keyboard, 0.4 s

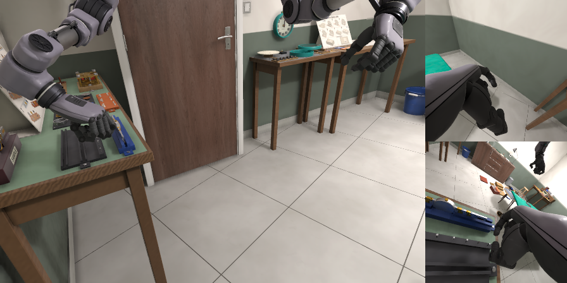R -315 288 579, 4 100 0, 99 -4 12, 4, tips 16 32 108, 22 59 109, 5 43 73, -11 40 65, -27 38 59. L 303 140 585, -63 77 8, 3 -7 100, 32, tips 15 -14 109, 24 -79 111, 5 -43 74, -11 -40 66, -27 -38 59. Base. Camera 1197, -3 47 88, 100 6 0

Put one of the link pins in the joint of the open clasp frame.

R> a1 f22 s1 j1 x1
